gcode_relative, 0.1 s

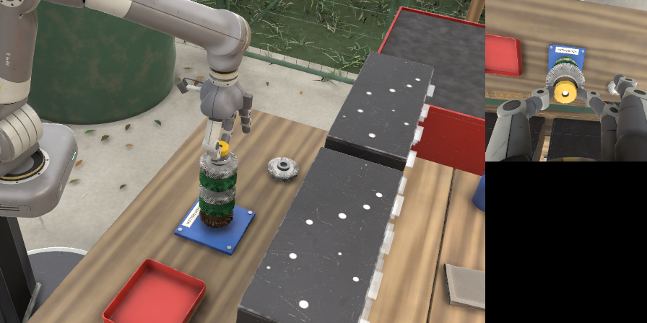R 553 -28 263, 1 0 -100, 32 95 0, 34, tips 0 -31 175, 30 95 177, 0 26 177, -30 95 176. Camera 562 -985 1012, 4 77 -64, 100 1 7

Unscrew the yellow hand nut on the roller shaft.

G91 G1 X-0.5 Y-0.3 Z0.1 A-0.2 B0.0 C10.8 S19.4
